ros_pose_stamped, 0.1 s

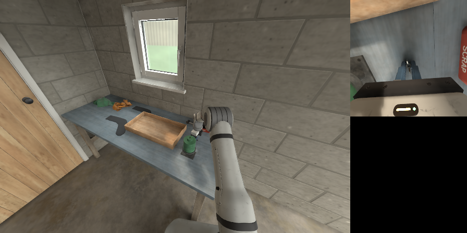R 709 89 13, 1 1 -100, 89 -45 1, 14. Base. Camera 11 162 727, 81 11 -58, 14 -99 0
pose: {position: {x: 0.7087, y: 0.0888, z: 0.0129}, orientation: {x: 0.850, y: 0.526, z: 0.006, w: 0.001}}
gripper: {position: 0.0138}
base: {forward: 0.0000, left: 0.0000, turn_left: 0.000}

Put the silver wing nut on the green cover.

pose: {position: {x: 0.7074, y: 0.0891, z: 0.0335}, orientation: {x: 0.846, y: 0.533, z: 0.006, w: 0.001}}
gripper: {position: 0.0000}
base: {forward: 0.0002, left: 0.0000, turn_left: 0.000}
